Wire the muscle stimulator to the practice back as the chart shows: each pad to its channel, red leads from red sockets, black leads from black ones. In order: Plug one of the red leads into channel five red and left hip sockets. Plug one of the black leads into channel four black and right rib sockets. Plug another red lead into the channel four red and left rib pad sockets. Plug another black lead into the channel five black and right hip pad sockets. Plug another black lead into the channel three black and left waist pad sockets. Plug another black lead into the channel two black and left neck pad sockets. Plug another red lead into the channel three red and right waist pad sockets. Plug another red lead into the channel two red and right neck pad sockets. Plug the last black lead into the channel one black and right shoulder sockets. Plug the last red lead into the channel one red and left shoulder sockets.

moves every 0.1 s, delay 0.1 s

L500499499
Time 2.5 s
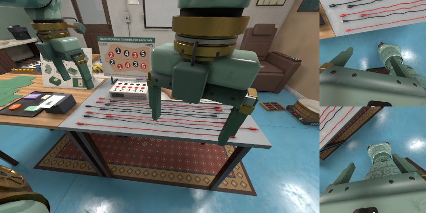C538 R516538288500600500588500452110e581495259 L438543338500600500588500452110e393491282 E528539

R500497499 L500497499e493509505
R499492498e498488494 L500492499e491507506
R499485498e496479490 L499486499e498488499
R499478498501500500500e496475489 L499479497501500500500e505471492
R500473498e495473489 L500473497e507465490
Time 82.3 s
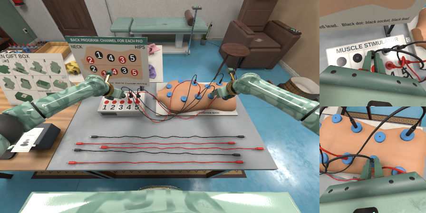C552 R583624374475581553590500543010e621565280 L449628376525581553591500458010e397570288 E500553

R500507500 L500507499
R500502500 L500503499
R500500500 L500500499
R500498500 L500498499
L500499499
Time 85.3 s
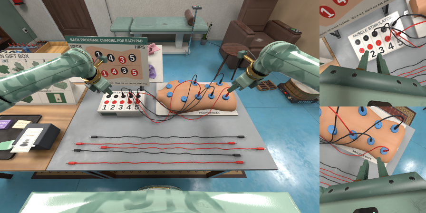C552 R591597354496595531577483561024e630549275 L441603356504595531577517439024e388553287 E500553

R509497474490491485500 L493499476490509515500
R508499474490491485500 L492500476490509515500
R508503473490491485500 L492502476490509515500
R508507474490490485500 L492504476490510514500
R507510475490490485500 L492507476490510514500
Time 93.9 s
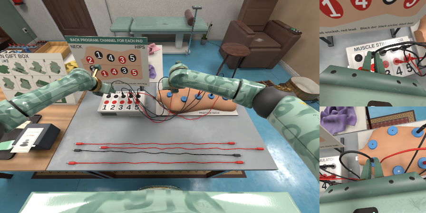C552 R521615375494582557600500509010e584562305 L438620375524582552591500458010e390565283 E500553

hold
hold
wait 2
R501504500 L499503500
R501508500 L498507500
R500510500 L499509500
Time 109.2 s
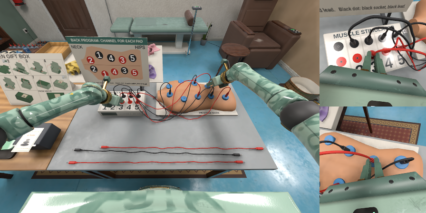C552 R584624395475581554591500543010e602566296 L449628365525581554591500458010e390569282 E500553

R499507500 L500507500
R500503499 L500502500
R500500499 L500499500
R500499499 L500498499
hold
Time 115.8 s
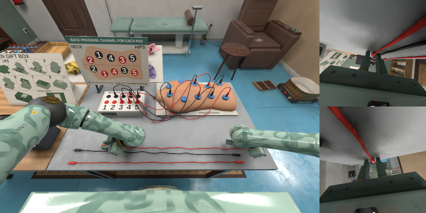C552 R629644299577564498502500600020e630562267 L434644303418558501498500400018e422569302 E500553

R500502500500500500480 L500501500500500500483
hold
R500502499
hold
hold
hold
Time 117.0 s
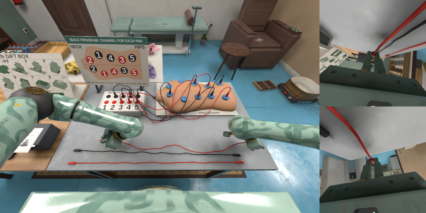C552 R621633305573569498505497600010e630558269 L435633308424565501504505400011e416560303 E500553

R475459523507508512500 L501471512508491488500
R475458523508508512500 L501471513508492488500
R474459524508508512500 L500472514508492488500e474485488
R472461525508508512500 L500473514508491487500
R469464527508508512500 L500475516508491487500
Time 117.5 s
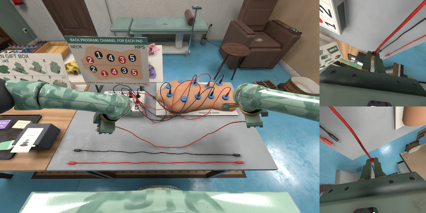C552 R607610318556583500521485597010e630548274 L435618315441581501522517404011e402548299 E500553

R467466529508508513500 L500475518508492488500
R465471531508509514500 L501476519508492488500
R462476532509509514500 L501479519508492487500
R459482534509508514500 L501481522508492487500
R458488535509508514500 L500483523508492487500
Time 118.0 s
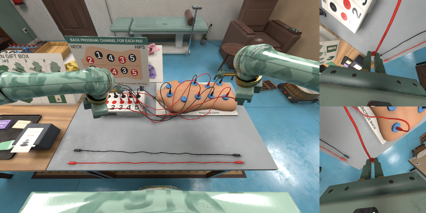C552 R589594334534594507541479589010e624541284 L436604325462592506542523412011e392543292 E500553

R458493537510509514500 L501485524508492487500
R457497536510509514500 L502488525509492488500
R457498536510508514500 L502491526509491488500
R457499536510508514500 L502494527508492487500
R457499536510509514500 L501497527508492487500
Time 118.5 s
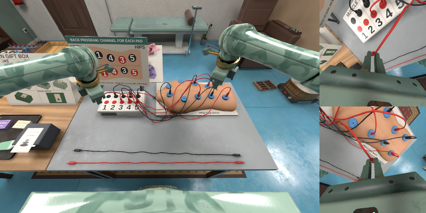C552 R564589356509597520562478576010e609544298 L437597340485597517562523425011e387544288 E500553

R458499535510509514500 L501499526509492487500
R458499535511509515500 L502500526509492487500
R458500536511509515500 L502502526509492487500
R458500536510509514500 L501506525509491487500
R458501535510509514500 L501511523509491487500
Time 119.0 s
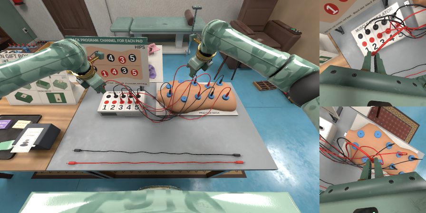C552 R543589374491593535577485562010e597549304 L438596353503596529576517437011e386548286 E500553

R459507533511509514500 L500516519509492488500
R462517531511508514500 L500520515509492488500
R472531523510508512500 L500525510509492487500
R484542513508507510500 L499529504508492487500
R493544505506504507500 L499531500506494491500
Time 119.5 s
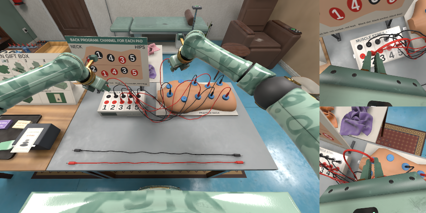C552 R523595391476582552588496547010e582557307 L438605363519587545588506452011e384556281 E500553

R499538500504502504500 L500530498504497495500
R501530499 L501525498502499497500
R501520499 L501517498
R501511499 L501510498
R501506498 L500505499
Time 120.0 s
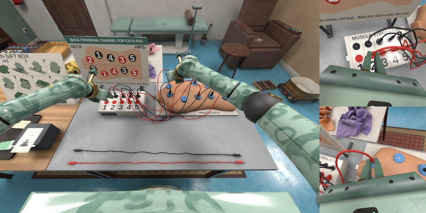C552 R521613393472576558590500543010e579568304 L438619364525582552591500458011e383563276 E500553

R501503499
L500500499
hold
R500499499
hold
hold
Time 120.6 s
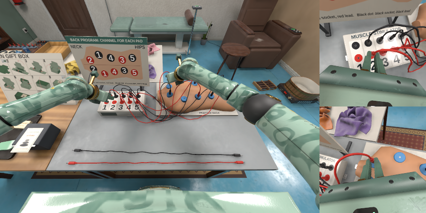C552 R521615393473577558590500543010e579568303 L438621363525582552591500458011e384563276 E500553

R500503500 L500504500
R500507500 L500508500
R500509499 L500509500
R500509499 L500509499
R500509500 L500510499
R500509500 L500509499
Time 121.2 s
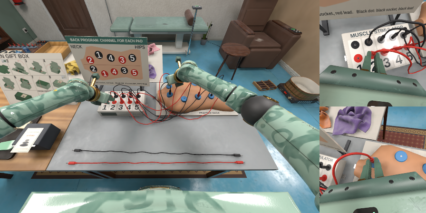C552 R521619393473577558590500543010e578570303 L438624364525582552591499458011e384565276 E500553

L500505500
R500503499
hold
hold
hold
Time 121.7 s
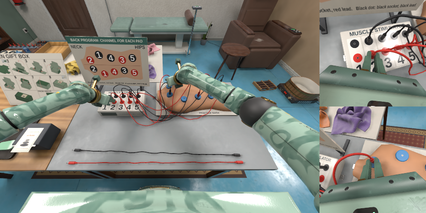C552 R521621393473576559590500543010e577571303 L438627364525582552591500458011e385566276 E500553

R500509499 L500509499
R500514499 L500515499
R500514499 L500514499
R500513499 L500513499
R500508499 L500506499
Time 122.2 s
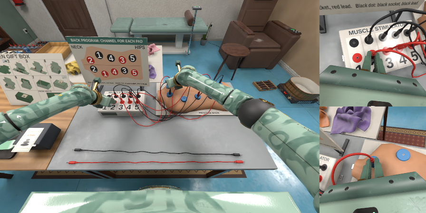C552 R521623394472575560590499543010e577572303 L437629364525581554591500458011e385568277 E500553

R500502499 L500503499
R500500499 L500500499
R500498499 L500498499
L500499499
R500500499 L500500499
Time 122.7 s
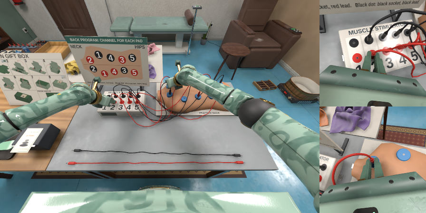C553 R521623393472576558590500543010e577572302 L438629363525582552591499458011e385567276 E500553

hold
hold
R500500499499500500514 L500501499500500500513
hold
hold
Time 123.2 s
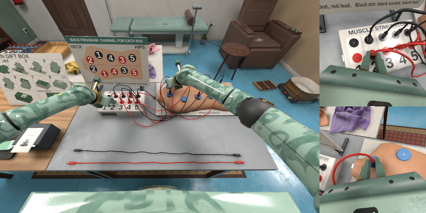C552 R521623393473577558590500543024e577572302 L438629363525582552591500458024e385567276 E500553

hold
R502494497 L499493497
R505484491e517494499 L496483492
R508472484e527491498 L493471486
R511462478 L492461481499500501500
R512458474498498497500 L492460480497502504500
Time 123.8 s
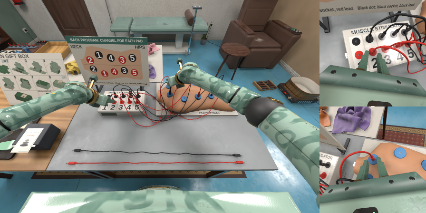C552 R523617389473577558590500543024e583570302 L436623360524582552591500458024e382563273 E500553

R513459474495495493500 L492466483494506509500
R514465474492493489500 L493473485492508512500
R517475471491492487500 L493479484491509513500
R521484468490491486500 L493484481491509513500
R524492466490491486500 L492489478491509514500
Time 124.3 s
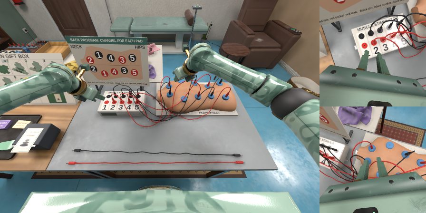C552 R530598375479585549586492551024e596559301 L432606351515590541585510448024e377553272 E500553

R525497465490491486500 L492492477491509514500
R525499465490491486500 L492495477490509514500
R525501465490492486500 L492498476490509514500
R525501465490492485500 L492500475491509513500
R525501465490491485500 L492502475491508513500
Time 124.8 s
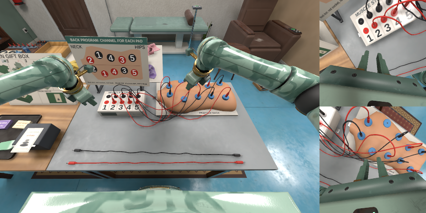C552 R543596356496595531573481566024e604552299 L427602338497597525571520433024e377549274 E500553

R525501465490491486500 L492503476491508514500
R526502465490491486500 L492503476491509514500
R526502465490492486500 L492505476490509514500
R525503465490492485500 L492508477490509514500
R525506466490491485500 L492510477491509514500
